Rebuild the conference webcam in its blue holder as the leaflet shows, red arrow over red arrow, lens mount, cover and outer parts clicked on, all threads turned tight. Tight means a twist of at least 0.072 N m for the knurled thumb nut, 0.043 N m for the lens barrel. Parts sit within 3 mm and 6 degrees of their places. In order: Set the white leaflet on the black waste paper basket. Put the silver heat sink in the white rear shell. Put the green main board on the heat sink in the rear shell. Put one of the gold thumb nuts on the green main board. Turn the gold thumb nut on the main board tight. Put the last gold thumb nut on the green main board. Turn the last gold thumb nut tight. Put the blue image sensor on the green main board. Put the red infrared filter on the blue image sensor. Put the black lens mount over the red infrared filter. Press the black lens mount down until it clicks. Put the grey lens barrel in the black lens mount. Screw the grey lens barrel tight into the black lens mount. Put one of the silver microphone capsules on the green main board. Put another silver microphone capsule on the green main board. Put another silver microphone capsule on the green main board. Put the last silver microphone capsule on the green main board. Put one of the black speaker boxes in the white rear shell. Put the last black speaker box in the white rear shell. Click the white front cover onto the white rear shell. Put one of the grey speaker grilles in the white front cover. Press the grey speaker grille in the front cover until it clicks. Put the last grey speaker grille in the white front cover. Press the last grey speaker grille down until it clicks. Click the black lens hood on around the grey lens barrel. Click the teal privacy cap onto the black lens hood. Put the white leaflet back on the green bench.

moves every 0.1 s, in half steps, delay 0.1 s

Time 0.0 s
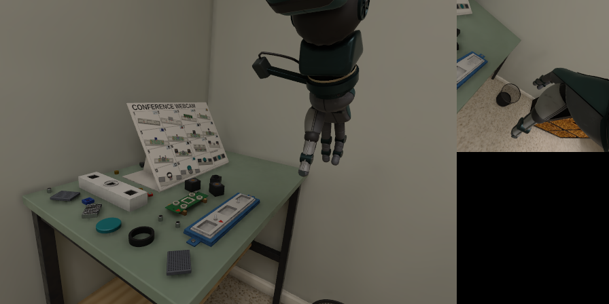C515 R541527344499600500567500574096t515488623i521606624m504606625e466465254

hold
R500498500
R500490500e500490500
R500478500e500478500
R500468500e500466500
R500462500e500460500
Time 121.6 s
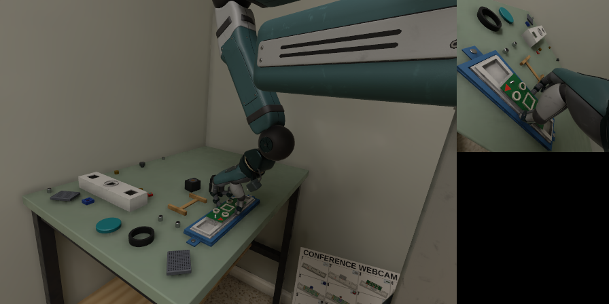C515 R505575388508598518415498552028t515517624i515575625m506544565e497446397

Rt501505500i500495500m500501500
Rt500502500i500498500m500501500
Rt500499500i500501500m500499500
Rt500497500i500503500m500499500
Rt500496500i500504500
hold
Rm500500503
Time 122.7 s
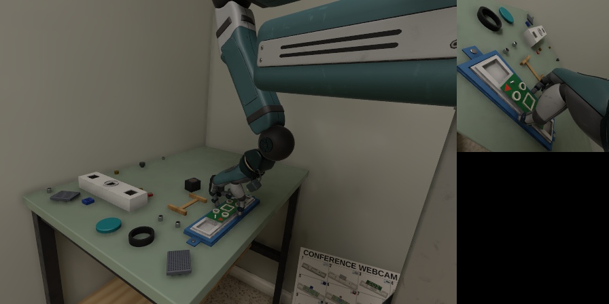C515 R505575388508598518415498552035t515512624i515581625m506543571e497446397

hold
R500480500
R498462501
R486468507498500501500
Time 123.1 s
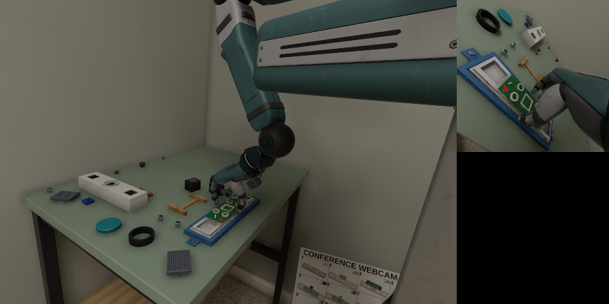C515 R505572388508598518415498552035t515512624i515581625m506543574e497444397

R468482512497500503500t500506500i500494500
R438492525495500505500t500512500i500488500
R415498533490502506500t500512500i500488500
R401500538490504506500t500501500i500498500
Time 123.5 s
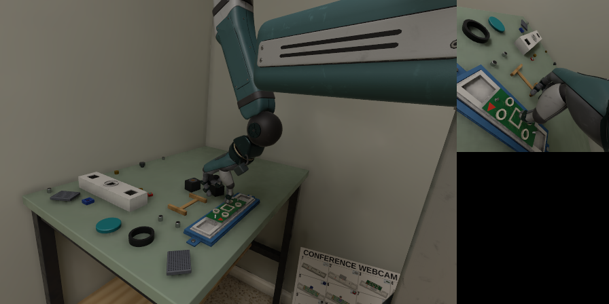C515 R492569393506599514415497553021t515521624i515571626m506543574e495433393

R397498539490504506500t501504499i501495499m500500499
R394498540490504506500t500503500i500497500m500500501
R394498540490506506500
R394498540490508508500t500499500i499500500
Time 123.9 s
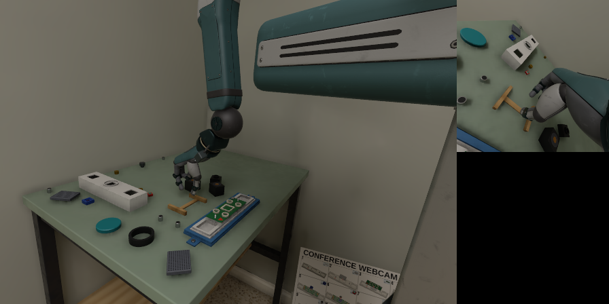C515 R470569402502600506417498556016t515524624i515568625m506543574e493429387

R395498538490508508500t500504499i500495499m500501499
R397500539490508506500t500501500i500499500m500501500
R399500537490508506500i500501500
R413506533492508506500i500502500m500500501
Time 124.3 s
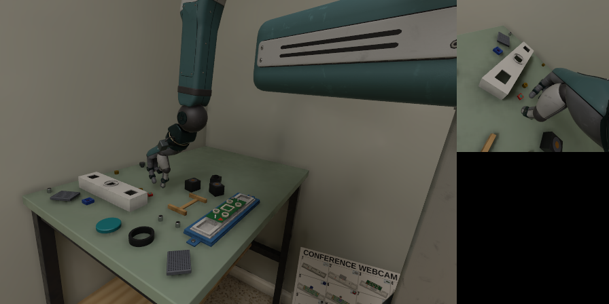C515 R450569409498600499420499561014t515526624i515566625m506544574e490430385

R431512527493506504500i500501500
R459522516495504503500
R484526506
R498518501
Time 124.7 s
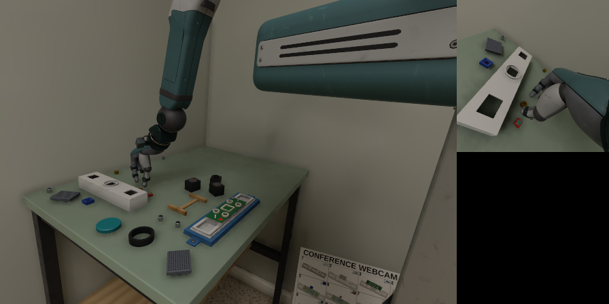C515 R437573414496600495423501564015t515525624i515568625m506544574e488436384

hold
hold
hold
hold
hold
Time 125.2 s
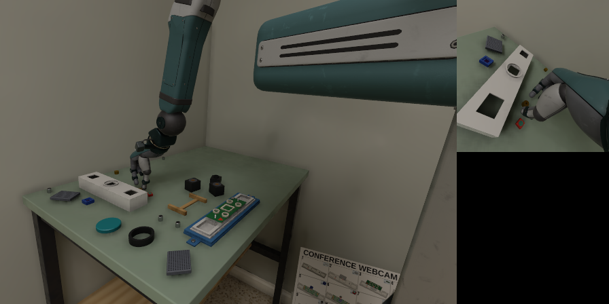C515 R437574414496600495423500564015t515525624i515568625m506544574e488439384

hold
R500502500500500500500
hold
R499510504
R498520508
R498522506
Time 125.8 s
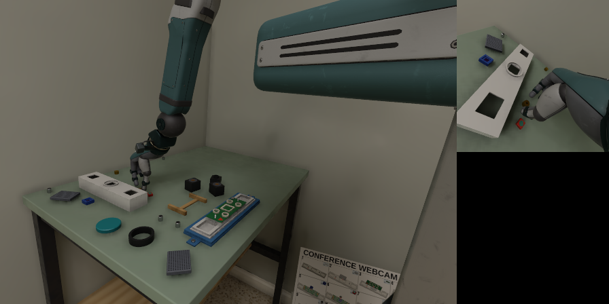C515 R437576414496600495423500564015t515525624i515568625m506544574e487440385

R499516504
hold
R500502500
Rt500506500i500495500
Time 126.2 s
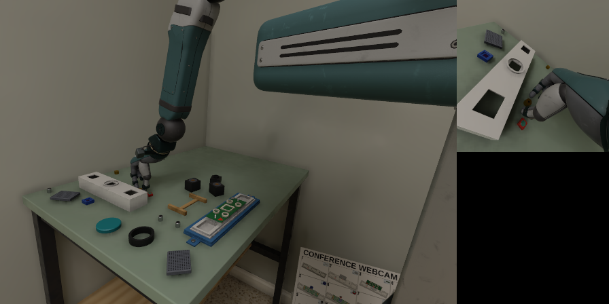C515 R437579415496600495423500564015t515525624i515567625m506544574e487443385

Rt500502500i500497500
Rt500506499i500495499m500500499
Rt500510498i501491498m500500497
Rt500511497i501490497
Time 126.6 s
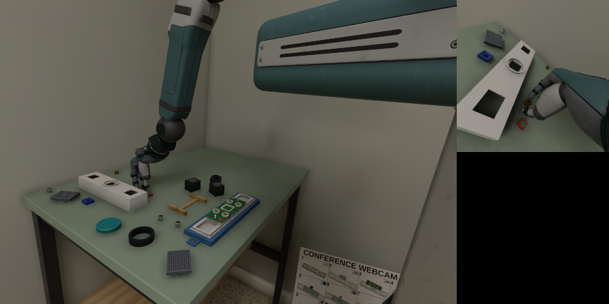C515 R437579415496600495423500564009t515529624i515564625m506544574e487443385

Rt501508498i501493498m500500497
Rt501506498i501494498m500500497
Rm500500497
Rm500500497
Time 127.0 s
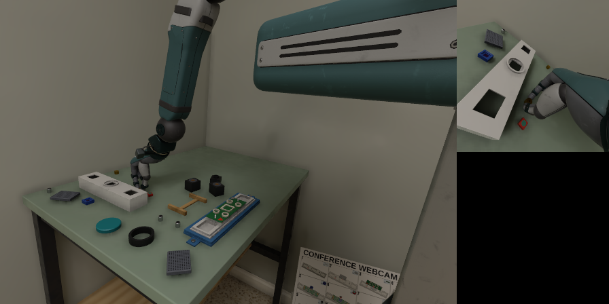C515 R437579415496600495423500564003t516534623i516560624m507544570e487444385

R500496500m500500497
R500478500m500500497
R502462499
R515464491m500500497
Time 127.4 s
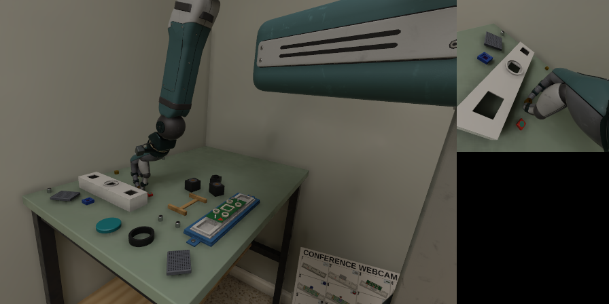C515 R437575415496600495423500564003t516534623i516560624m507544566e488439385

R529474483
R552486468500502500500
R572494453t500506499m500501498
R585498446
